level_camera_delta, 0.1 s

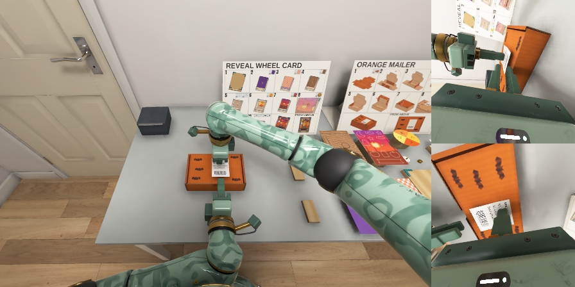R 13 525 348, 0 100 1, 0 -1 100, 0. L 16 510 249, 1 23 97, 0 97 -23, 12. Base. Head 0 51. Camera 592, 0 78 63, 100 0 0

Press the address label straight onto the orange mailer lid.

R501508499499500500501 L500500501500500500500 B500500500
